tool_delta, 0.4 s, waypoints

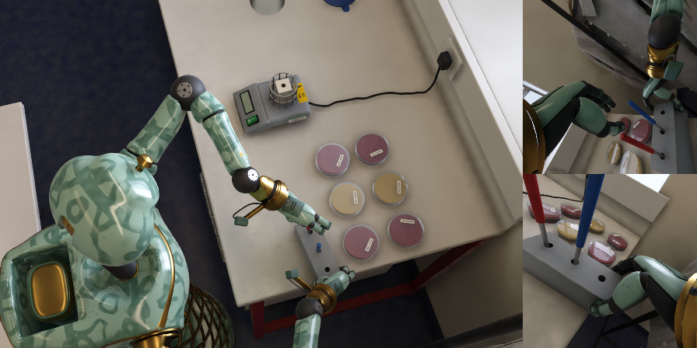R 159 1375 278, -12 94 32, 92 -1 38, 54, tips 13 6 105, 18 73 105, 4 73 105. L 108 1208 354, 38 92 -4, -83 36 43, 29, tips 13 -19 104, 18 -60 105, 3 -61 105. Camera 1421, 0 93 37, 100 0 0

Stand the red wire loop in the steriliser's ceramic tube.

R501500500500500500485t500511500i500493500m500496500 L487531495510508529501t500500500i500501499m500500500
